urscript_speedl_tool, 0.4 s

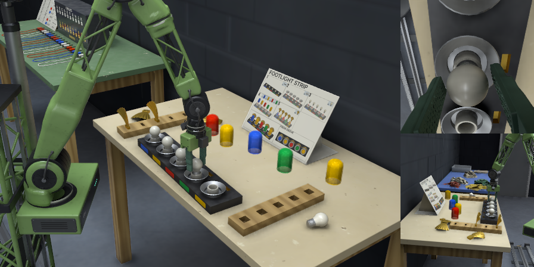R -13 877 1511, 0 100 0, 69 0 73, 55. Base. Camera 959, 0 44 90, 100 0 0

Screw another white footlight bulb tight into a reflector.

speedl(in_tool([0.001, -0.001, 0.000, 0.00, 0.00, -0.08]), a=5)
rq_move(120)
set_base([0.000, 0.000, 0.000])
